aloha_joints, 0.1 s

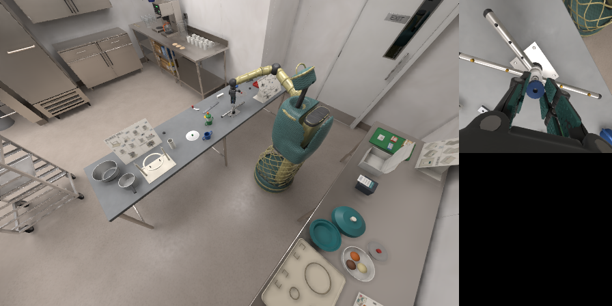R joints 109 15 74 87 109 81 -150, 766 106 1001, -1 0 -100, -62 78 0, 30. Torso joints 599. Base. Camera -379 1156 2145, 44 -37 -82, -67 -75 -2
[1.897, 0.261, 1.291, 1.522, 1.906, 1.408, -2.626, 0.26, 0.599, 0.000, 0.000, 0.000]

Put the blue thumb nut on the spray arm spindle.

[1.882, 0.242, 1.294, 1.507, 1.884, 1.399, -2.705, 0.21, 0.599, 0.000, 0.000, 0.000]
